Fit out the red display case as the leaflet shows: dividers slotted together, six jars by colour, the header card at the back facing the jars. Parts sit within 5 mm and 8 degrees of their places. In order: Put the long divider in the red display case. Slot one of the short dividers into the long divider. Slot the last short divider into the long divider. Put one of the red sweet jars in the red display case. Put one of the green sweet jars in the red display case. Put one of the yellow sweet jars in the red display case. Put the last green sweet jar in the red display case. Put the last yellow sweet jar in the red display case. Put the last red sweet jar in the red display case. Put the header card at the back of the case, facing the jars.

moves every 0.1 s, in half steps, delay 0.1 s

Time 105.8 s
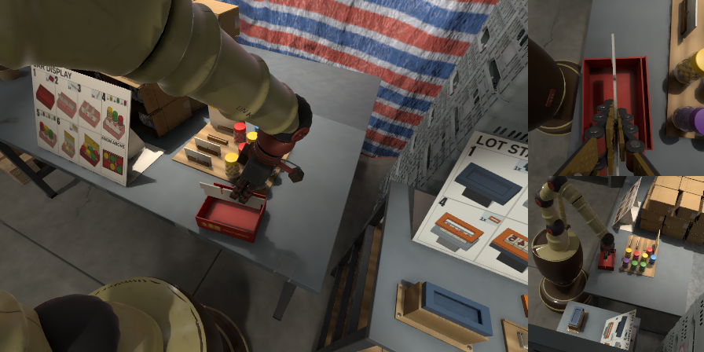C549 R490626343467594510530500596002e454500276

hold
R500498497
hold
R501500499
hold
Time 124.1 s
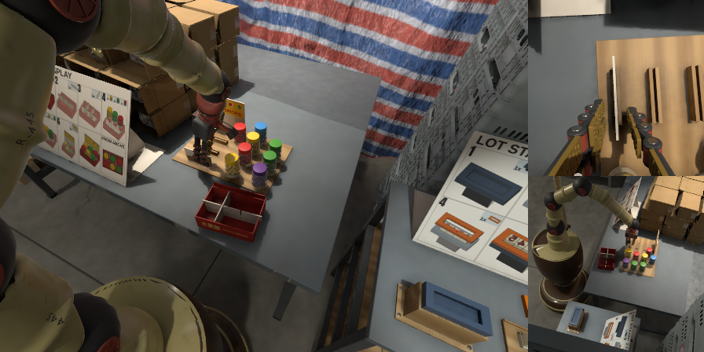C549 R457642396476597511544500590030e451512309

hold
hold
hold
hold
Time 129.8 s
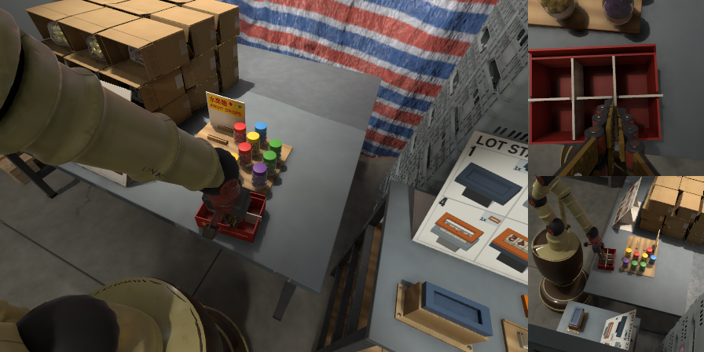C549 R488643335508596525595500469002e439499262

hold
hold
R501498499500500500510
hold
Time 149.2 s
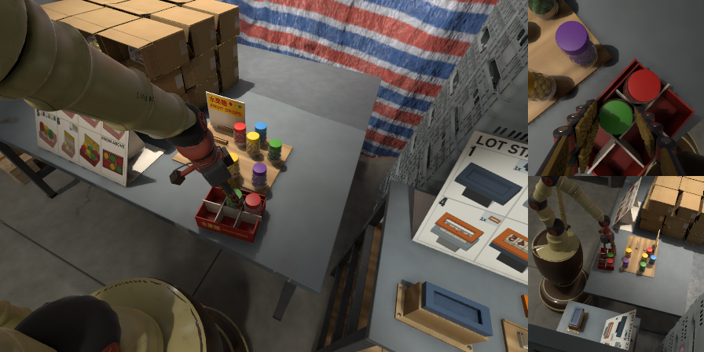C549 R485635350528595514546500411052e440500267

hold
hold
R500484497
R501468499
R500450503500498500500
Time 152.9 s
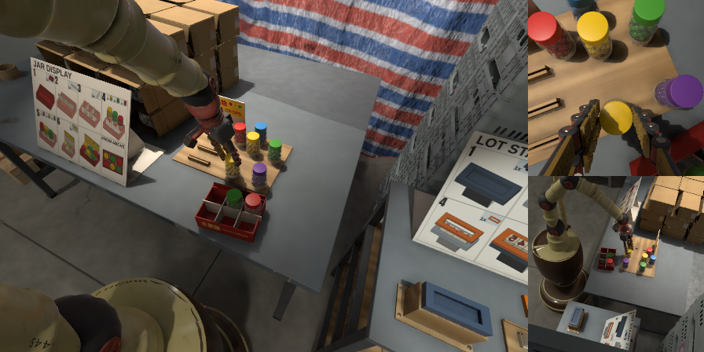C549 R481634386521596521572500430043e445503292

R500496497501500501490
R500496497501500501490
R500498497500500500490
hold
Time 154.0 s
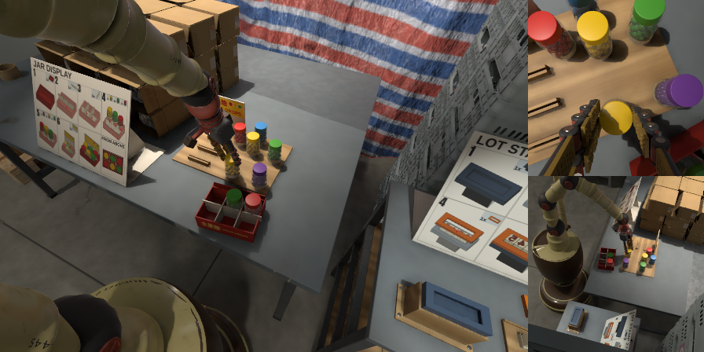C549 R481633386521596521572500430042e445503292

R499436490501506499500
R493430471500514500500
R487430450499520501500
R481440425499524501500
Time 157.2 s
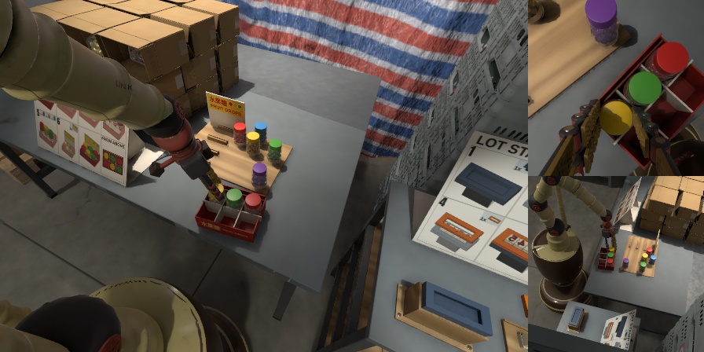C549 R472635355526596513547499412042e439499269

R501500499500500500510
R501500499500500500508
hold
hold
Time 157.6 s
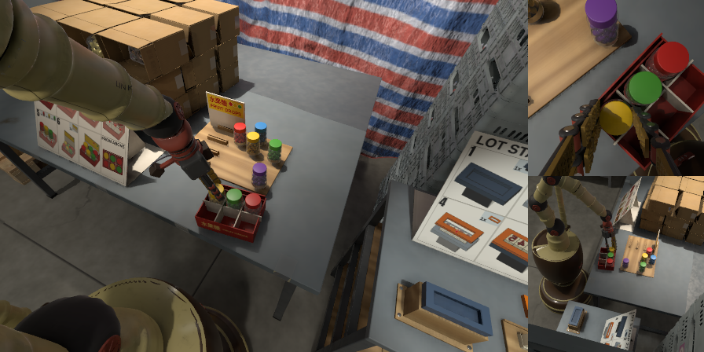C549 R472635355526596513547499412043e439499270

hold
hold
hold
hold
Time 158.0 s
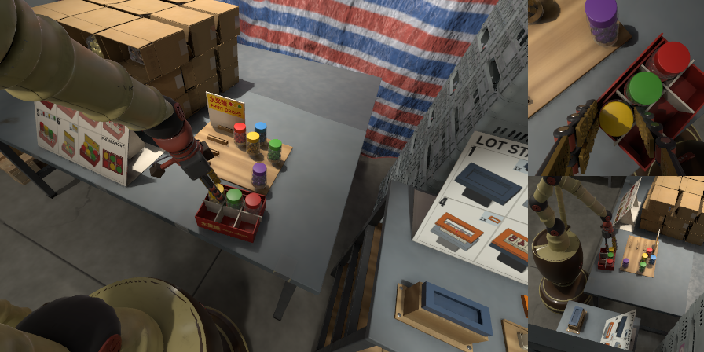C549 R472635355526596513547499412051e439500270

R500482497
R501464499
R506444503501496499500
R515434514501492499514
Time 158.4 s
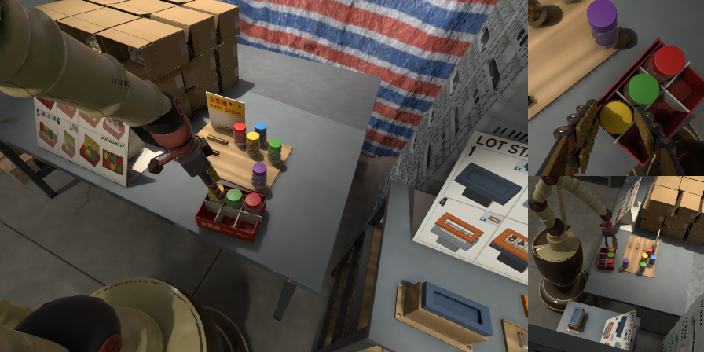C549 R472631355526596513547500412051e438499268

R536442537500486500500
R559458563500482500500
R574476579501478499500
R576480582503478497500
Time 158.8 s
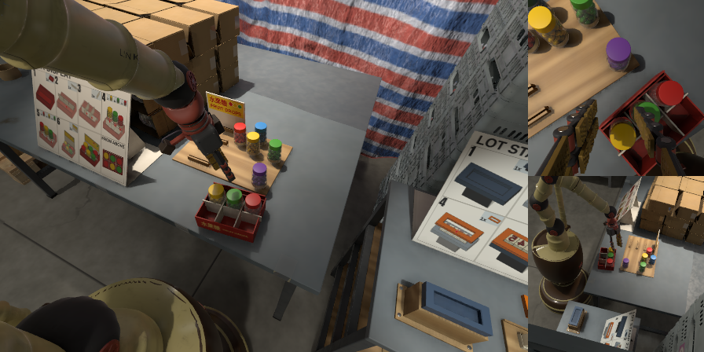C549 R480621364525596516556500417053e439497268

R577482579503478497500
R575484578503478497500
R575488580503478497500
R576492582503480497500
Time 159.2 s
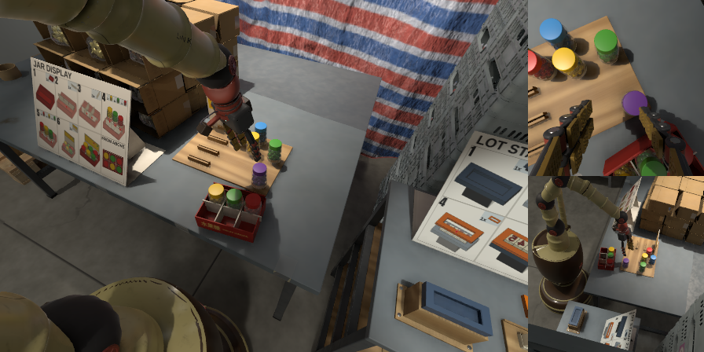C549 R496618381522595521568500427065e446498282

R576494582503480497500
R575496578504480496500
R564504568506480497500
R551512554504484499500
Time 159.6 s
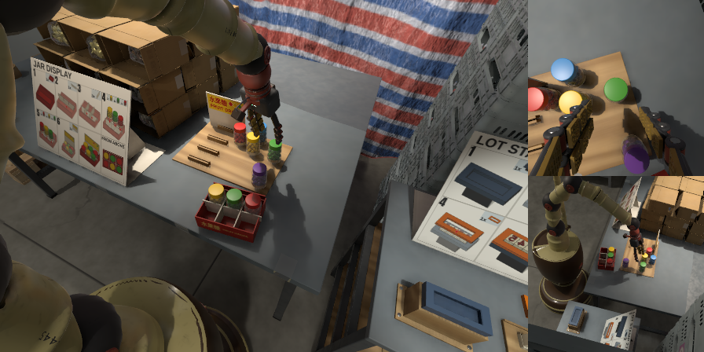C549 R511618397520595525578500437065e455503296

R531518531503488497500
R515522514503492497500
R503514500
R500504497
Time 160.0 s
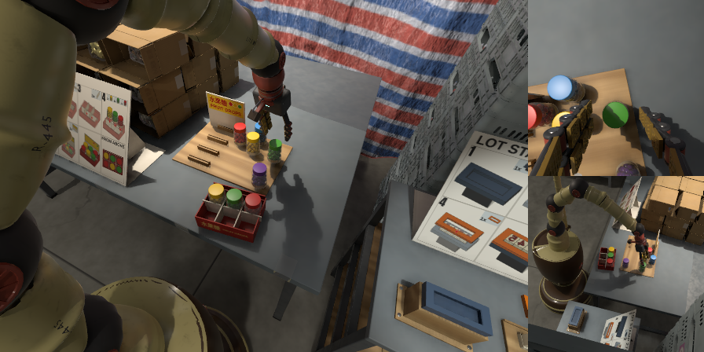C549 R517622404519594528583500444065e460507303

hold
hold
R499512499
R496526498
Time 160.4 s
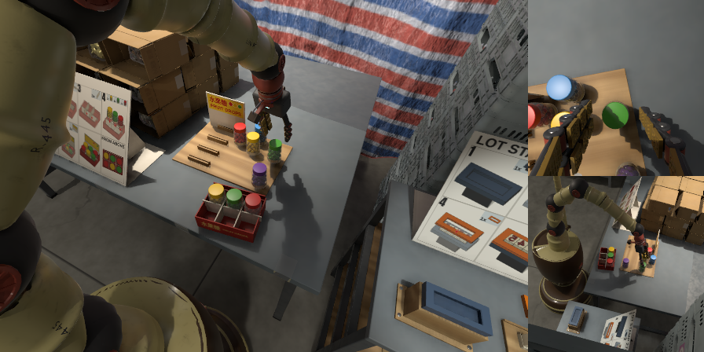C549 R517622404519594528583500444065e460507303

R496540498
R499540499
R499536496
R502528496
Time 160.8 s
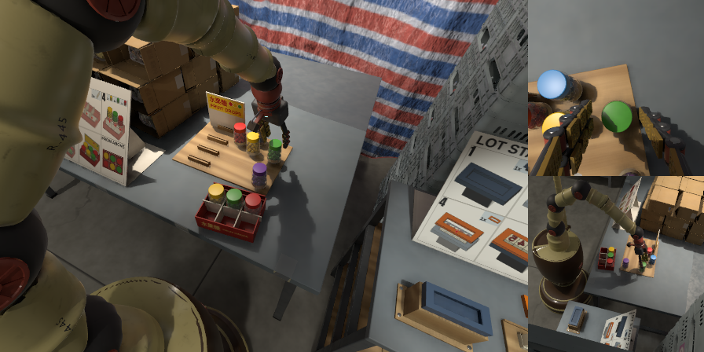C549 R517631404519594528583500444065e462510306

R500514497
hold
hold
R500496497500500500460
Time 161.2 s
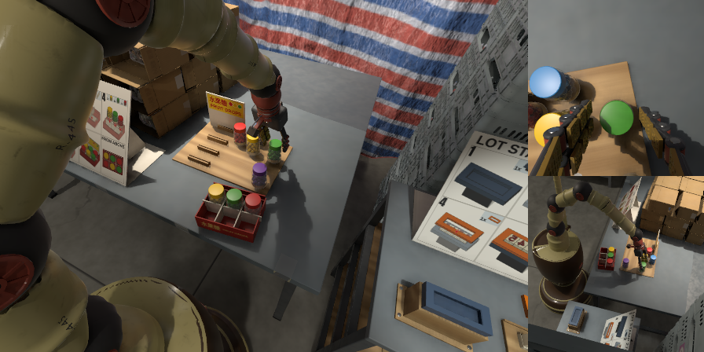C549 R517634404519594528583500444065e462511308

R500496497500500500460
R500496497500500500460
hold
hold
R501498499500500500460
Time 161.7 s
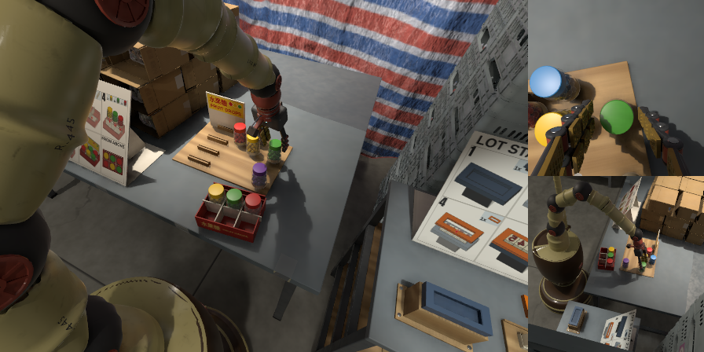C549 R516634404519594528583500444058e462511307

R501498499500500500460
R500498497500500500460
R500498497500500500490
R500498497500500500490
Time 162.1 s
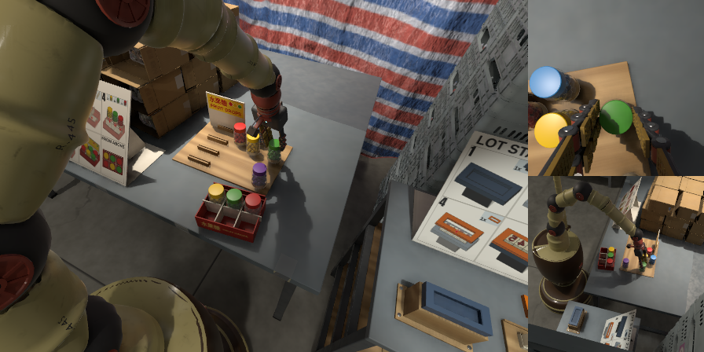C549 R517634404519594528583500444043e462511308

R500498497500500500490
hold
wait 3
R500482497
R500464497
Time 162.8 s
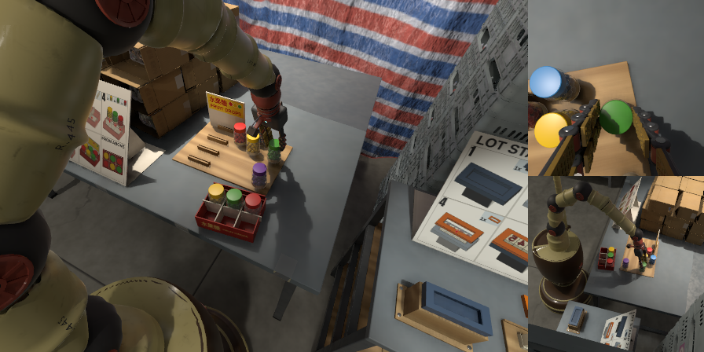C549 R517634404519594528583500444043e462511308

R503440497
R502426490
R503414470
R501414445
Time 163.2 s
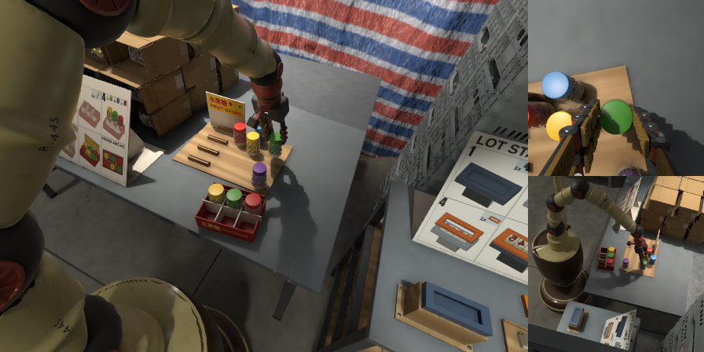C549 R517624403519594528583500444043e460508304

R503432417500502500500
R501456397500502500500
R499474385
R493478385499502501500
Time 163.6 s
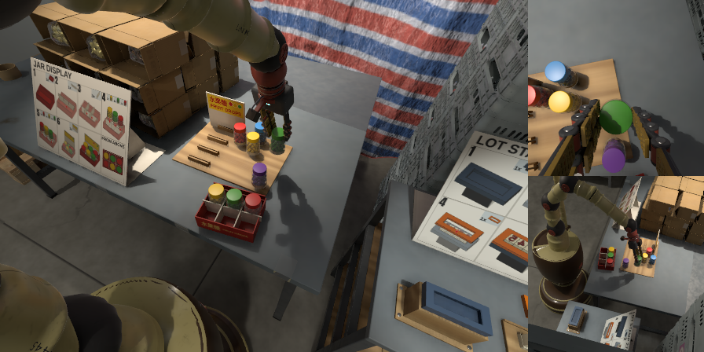C549 R517611388520594528582500443043e455500288

R485480385
R476482387
R465484389497502500500
R455486393
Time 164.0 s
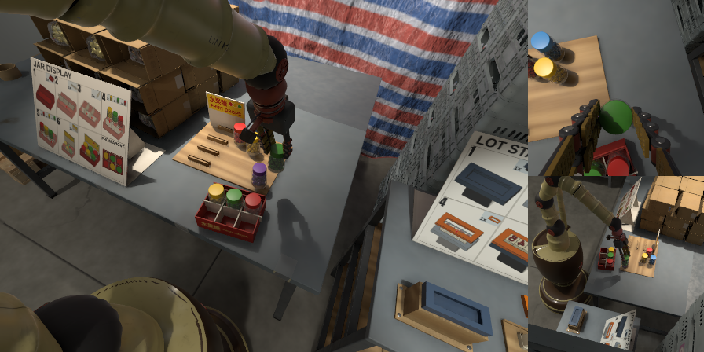C549 R514608365519594529582501443043e445496270

R444488397499502501500
R440494401499502501500
R441510411
R446528422
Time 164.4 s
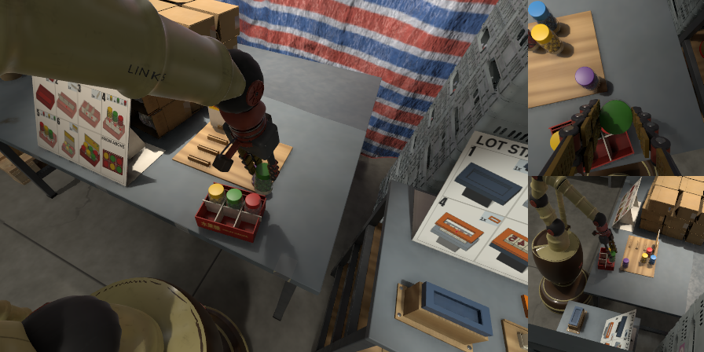C549 R503606345520594529581500442043e432495252

R460548444499502501500
R476558465
R488552481
R496536490
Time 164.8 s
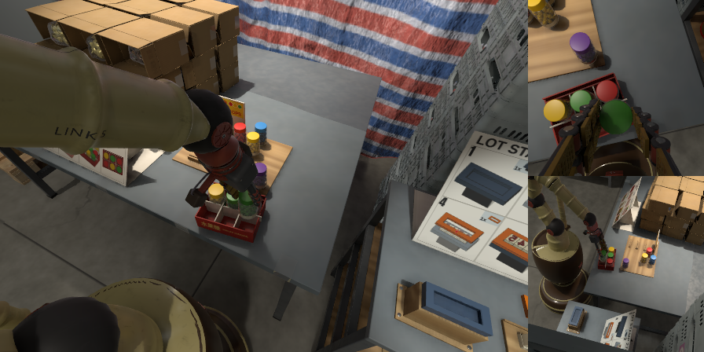C549 R495615333520594528581500441043e425497244

R497516494
R500502497
R500496497
hold
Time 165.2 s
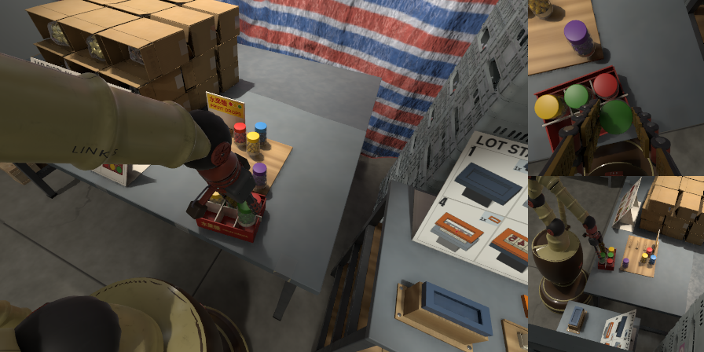C549 R494620332520594528581500441043e426497245

hold
R499504499
R499512499500498500500
R500518497
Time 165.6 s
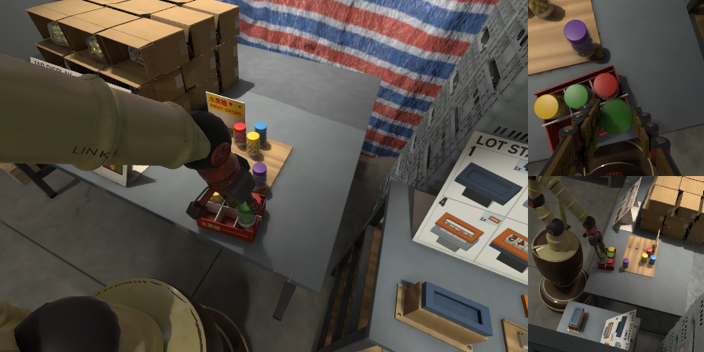C549 R494621332520594527581500441043e427497246

R500518497500500500500
R500520497
R500524497
R500528497
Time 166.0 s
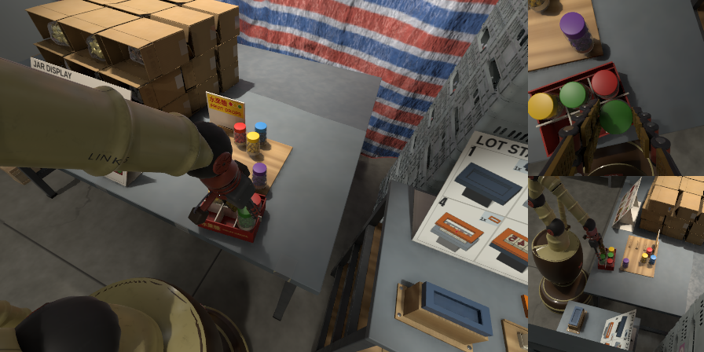C549 R494626332520594527581500441043e429497248

R500532497
R499530499
R500528497
R500520497
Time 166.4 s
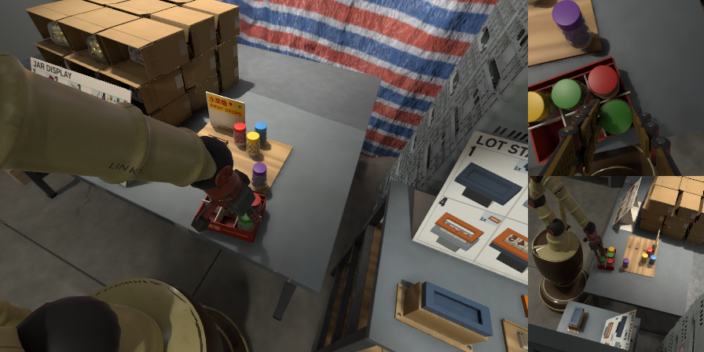C549 R494632332520594527581500441043e432498252

R500514497
hold
hold
hold
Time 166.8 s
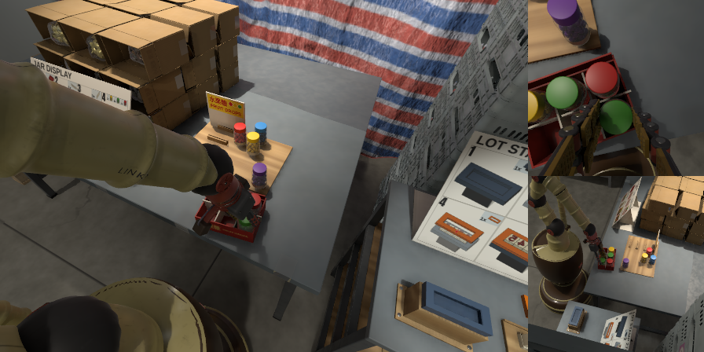C549 R494635332520594527581500441043e434498254

R500500497500500500510
R500500497500500500508
hold
hold
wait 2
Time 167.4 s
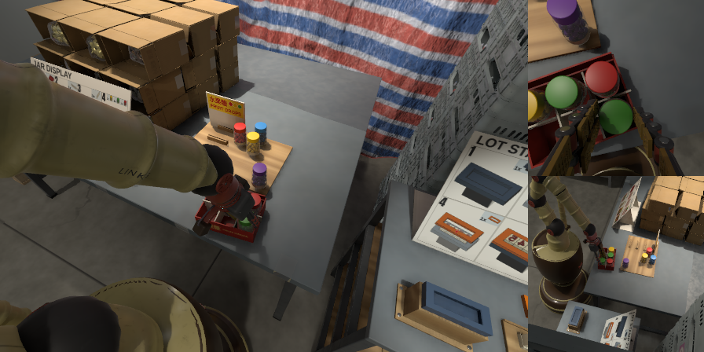C549 R494636332520594527581500441051e434498255

hold
hold
R501480499
R500464500
R501442507500494500500
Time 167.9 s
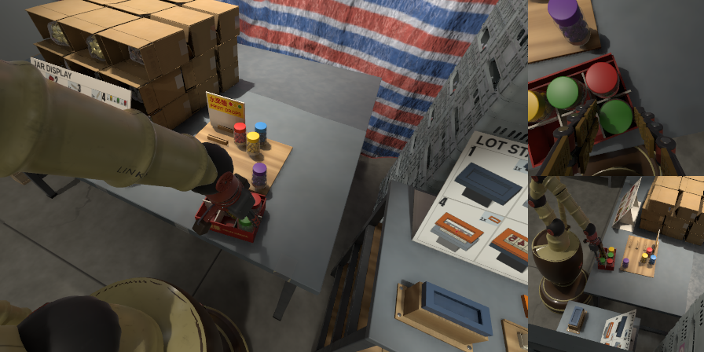C549 R494634332520594527581500441051e433498254

R500434521500488500513
R504442555500482500500
R507462588500478500500
R508478611500474500500
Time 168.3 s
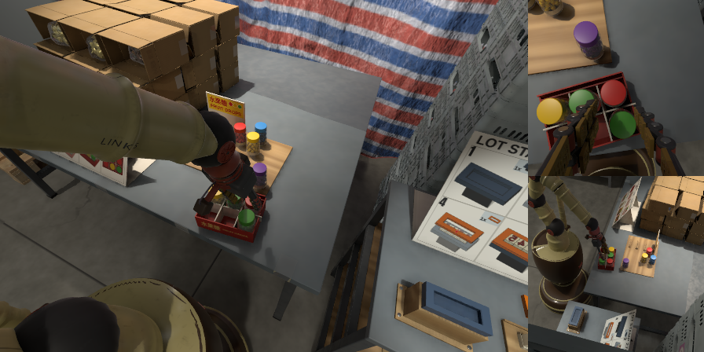C549 R494622340518594529586499449052e431497251

R507482615501474501500
R505484614501474501500
R504486612503474500500
R504488612503474500500
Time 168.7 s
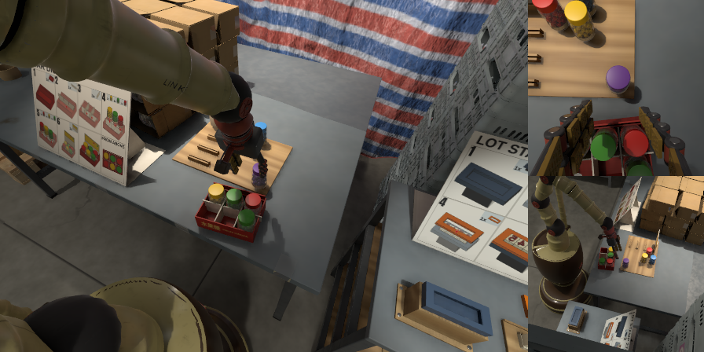C549 R496619363512594530594499465064e441496266

R505490614503474500500
R507490615503474500500
R507492612503474500500
R507494612504474502500
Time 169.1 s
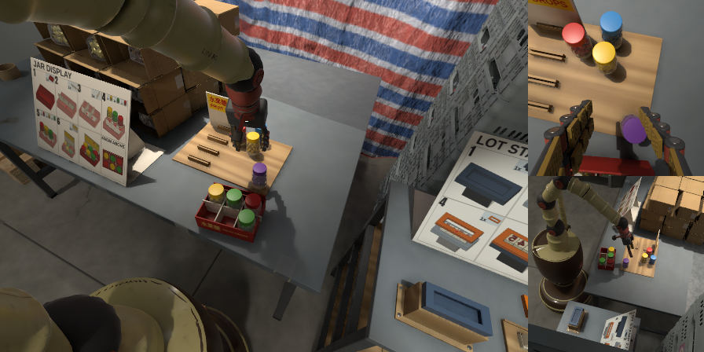C549 R497618387506595532598499483064e450499283

R507498609504474502500
R505504598503476500500
R503512578503480500500
R502520547503486500500
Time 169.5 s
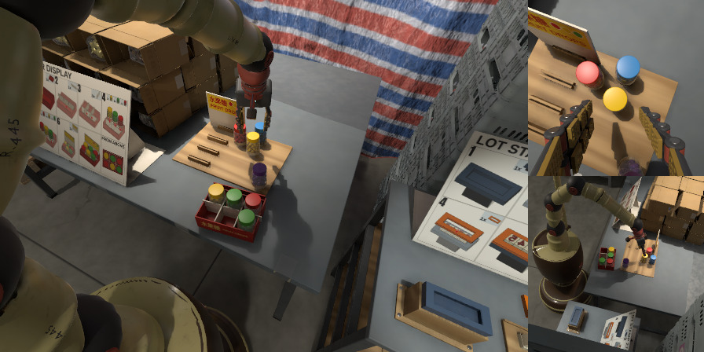C549 R498618408500595532600500500064e457505300

R502520520503490500500
R501512501
hold
hold
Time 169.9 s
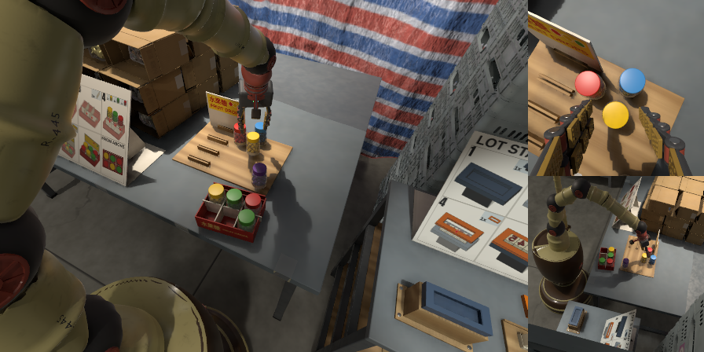C549 R498622413498594533600500506064e459509306

hold
R500512500
R499526499
R499540499
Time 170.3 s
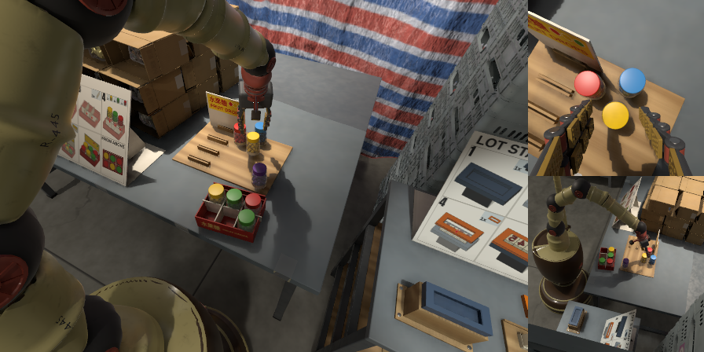C549 R498624413498594533600500506064e459509306

R499540499
R500536497
R500526497
R500514497
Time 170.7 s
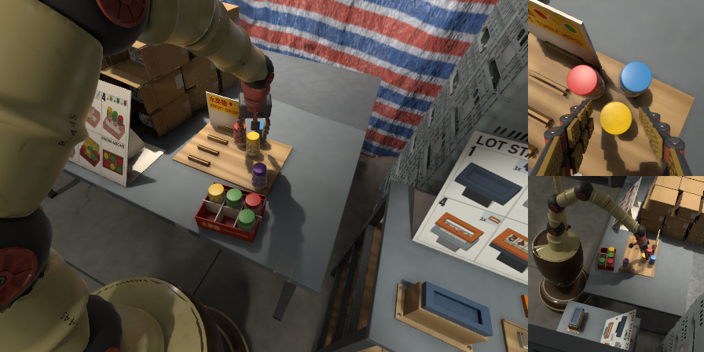C549 R498632413498594533600500506064e461512310

hold
hold
R500496497501500499460
R500496497500500500460
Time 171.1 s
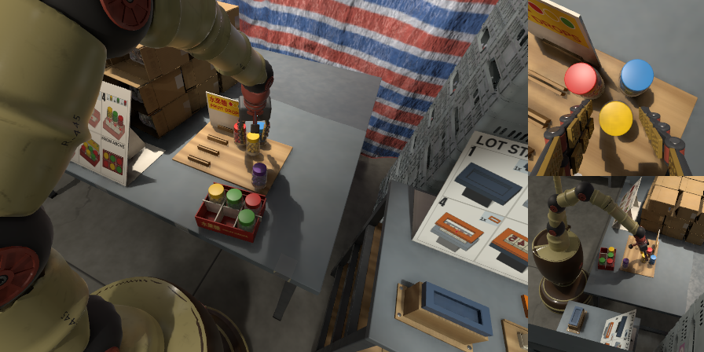C549 R498634413498594533600500506064e461513310

R500496497500500500460
hold
hold
R500496497501500501460
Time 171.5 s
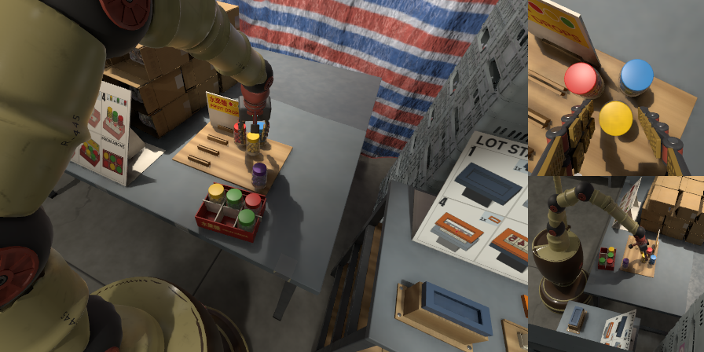C549 R498634413498594533600500506058e461513310

R500496497501500501460
R502496496500500500460
R500496497500500500490
R500496497500500500490
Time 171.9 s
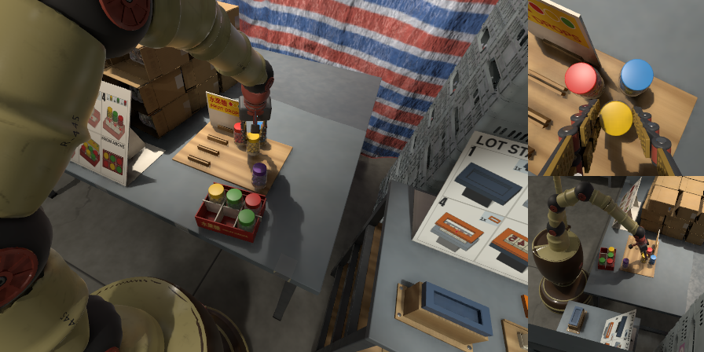C549 R498634413498594534600500506043e461513310

R500498497500500500490
hold
hold
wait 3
R501482499
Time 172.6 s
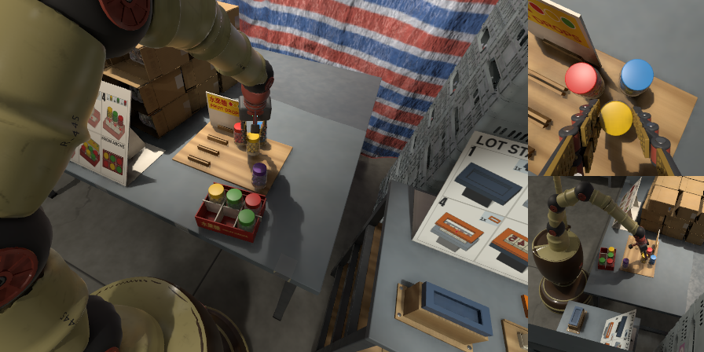C549 R498634413498594534600500506043e461513310

R501464499
R500438497501498499500
R499424490500496500500
R494414470500490500500
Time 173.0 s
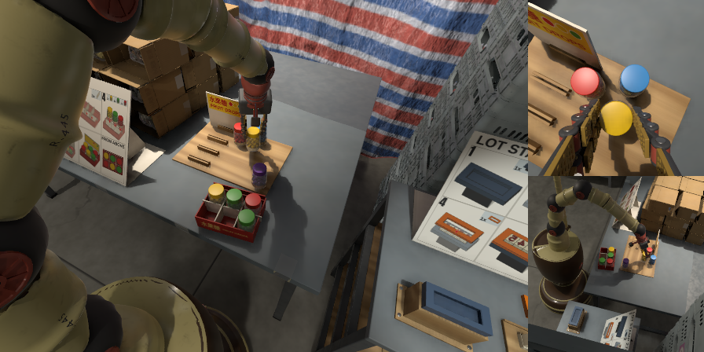C549 R498626413498594534600500507043e460510308

R490416447500486500500
R484434417500486500500
R481454398500486500500
R477472388499484501500
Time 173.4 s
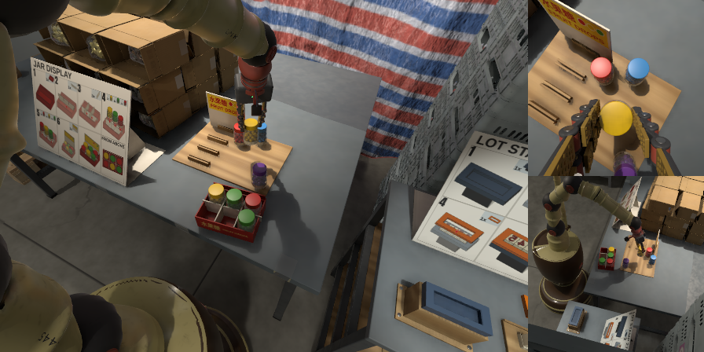C549 R495612401496594534599499515043e455503295

R478478386499484501500
R478482386499484501500
R478482386499484501500
R476484384499484501500
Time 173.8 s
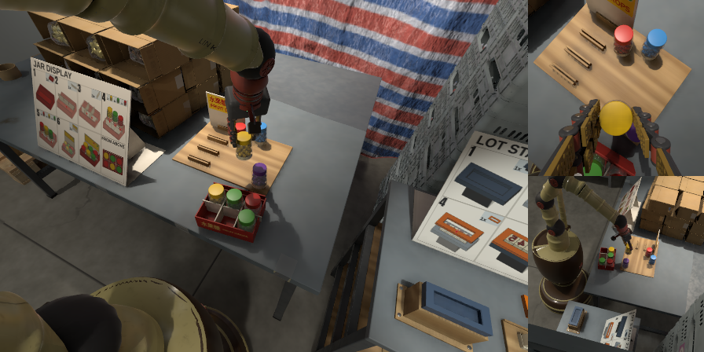C549 R491608378492594534596499526043e448498277

R476486384499484501500
R476490384497484500500
R478494386497484500500
R480510394497486500500
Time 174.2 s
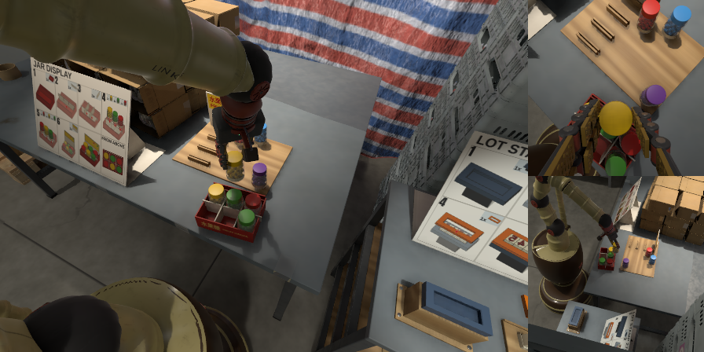C549 R486606355488594533593499537043e438496260

R482528406499488501500
R488548430
R492558456
R497554479
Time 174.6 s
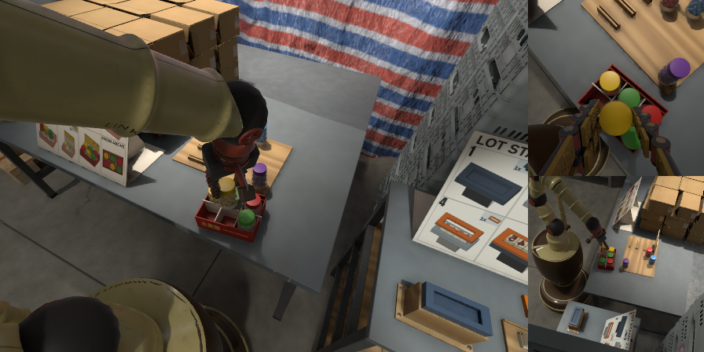C549 R482613338485594532590499543043e430497251

R499536490
R499516493
R499502496
hold
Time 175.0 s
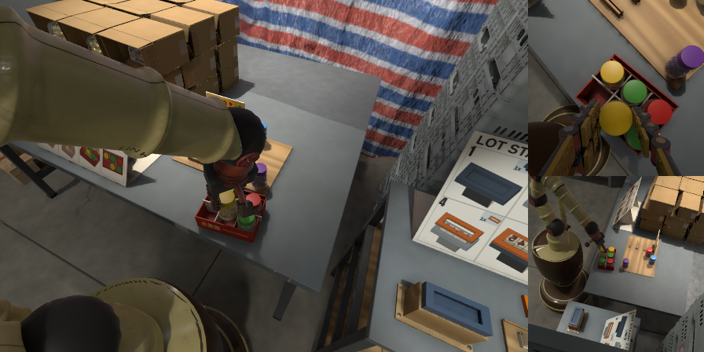C549 R482620337485594531590500543043e431498253

hold
R500506497500498500500
R497514497
R497518497
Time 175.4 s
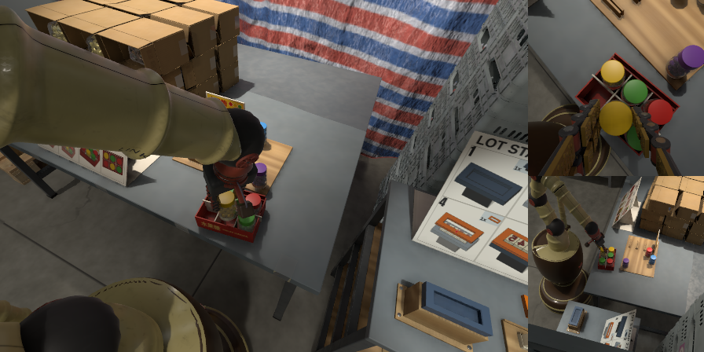C549 R482621337485594531590500544043e432498253

R499516499
R500520497500500500500
R500524497
R500530497
